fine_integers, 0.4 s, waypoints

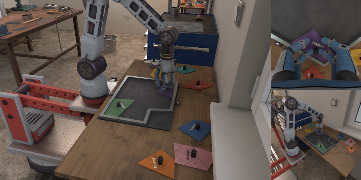R 733 -57 831, -1 1 -100, -65 76 1, 30, tips 18 -23 147, 18 23 146, -18 13 144, -18 -14 145. Base. Camera 838 -994 1352, -23 83 -50, 97 26 0
73257,-5653,83054,10886,-29424,-112,2959,1842,-2305,14676,1842,2253,14649,-1842,1349,14449,-1842,-1426,14487,0,0,0

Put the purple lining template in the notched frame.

73268,-5559,83197,10888,-29424,-117,3320,1842,-2528,14677,1842,2470,14650,-1842,1463,14454,-1842,-1540,14497,3,20,1
